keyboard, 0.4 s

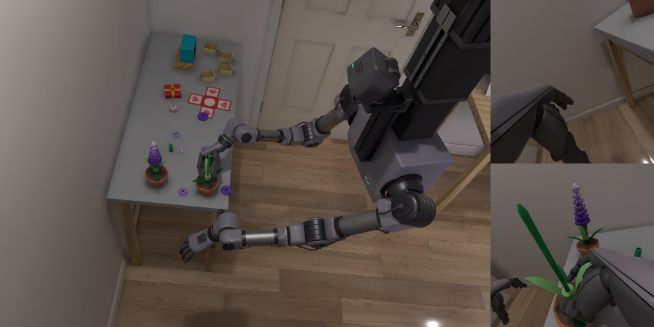R 11 1430 978, 0 66 -75, -99 13 10, 20, tips 15 22 124, 23 70 126, 5 44 66, -12 41 58, -28 39 53. L -10 1562 712, 0 100 0, 98 0 21, 96, tips 15 12 123, 26 -105 124, 5 -106 125, -16 -106 122, -40 -102 103. Base. Camera 2296, 9 80 59, 99 -11 0

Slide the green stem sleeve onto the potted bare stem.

R> a1 r1 w2 z5 index 0 1 0 middle 0 -1 5 ring 0 -1 5 little 0 -1 4
